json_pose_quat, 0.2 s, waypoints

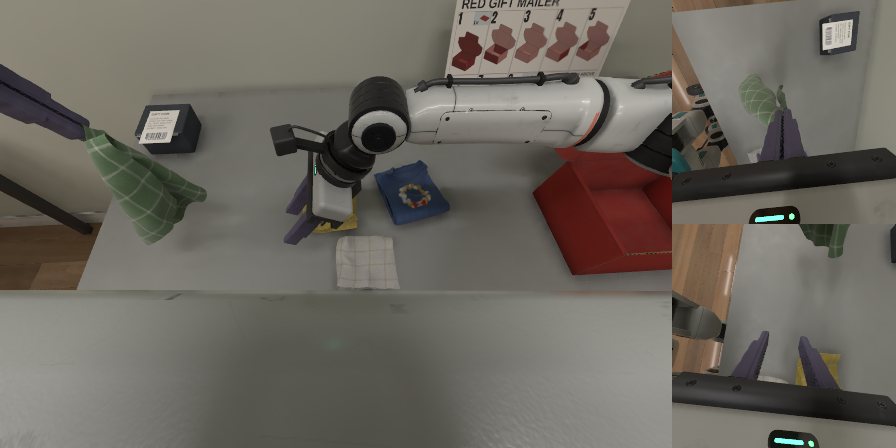R 364 78 136, -3 47 -88, 100 3 -2, 50. L 396 326 330, 28 -12 -95, 96 5 27, 2. Base. Head 0 62. Camera 134 0 565, 47 0 -88, 0 -100 0
{"right": {"position": [0.364, 0.078, 0.136], "rotation": [0.181, -0.677, -0.694, -0.163], "gripper": 0.050}, "left": {"position": [0.396, 0.326, 0.330], "rotation": [0.144, 0.686, 0.711, 0.053], "gripper": 0.002}, "base": [0.000, 0.000, 0.000], "head": [0.002, 1.082]}

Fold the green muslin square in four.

{"right": {"position": [0.364, 0.084, 0.136], "rotation": [0.190, -0.675, -0.692, -0.172], "gripper": 0.053}, "left": {"position": [0.395, 0.325, 0.331], "rotation": [0.146, 0.710, 0.687, 0.048], "gripper": 0.001}, "head": [-0.011, 1.066]}
